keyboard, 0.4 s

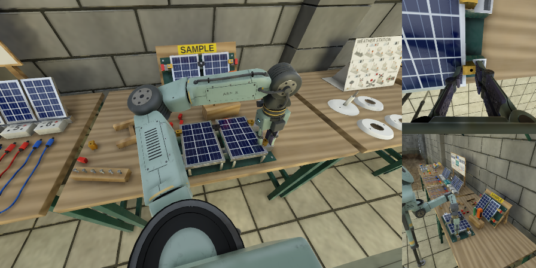R 251 409 331, 18 98 1, 96 -18 19, 26. Base. Head -11 49. Camera 1340, 0 75 66, 100 0 0

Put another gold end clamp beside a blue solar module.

> z15
